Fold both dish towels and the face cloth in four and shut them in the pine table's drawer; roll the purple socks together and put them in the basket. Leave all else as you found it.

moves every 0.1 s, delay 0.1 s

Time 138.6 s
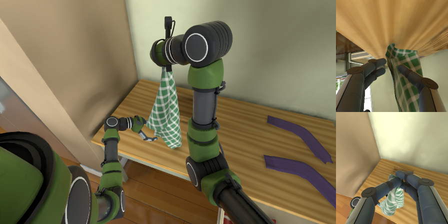C547 R497563370494555583600497509000t500510638i512516646m488514646e528612297 L482677373582554480538474589023t500521646i512480647m488480647e447656283 E521547

Lt500495500i500505500m500505500
Lt500495500i500506500m500505500
Lt500495500i500506500m500505500
Lt500495500i500506500m500505500
Lt500495500i500506500m500505500
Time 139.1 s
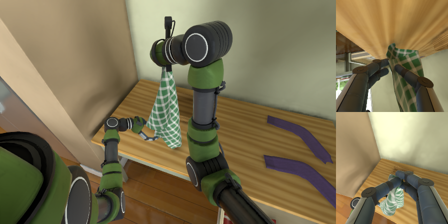C547 R497563370494555583600497509000t500510638i512516646m488514646e528612297 L483677373582554480538474589009t500513646i512488647m488487647e447656283 E521547

Lt500495500i500506500m500505500
Lt500495500i500506500m500506500
Lt500494500i500506500m500506500
Lt500494499i500506499m500506499
Lt500497499i500504499m500503499
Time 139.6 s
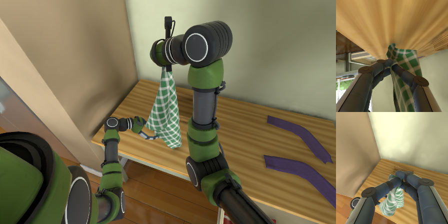C547 R497563370494555583600497509000t500510638i512516646m488514646e528612297 L483677373582554480538474589000t500508647i512494648m488493648e447656283 E521547

Lt500485492i500513493m500512494
Lt500474484i500522488m500521489
Lt500468478i500528484m500526485
hold
Lt500470480
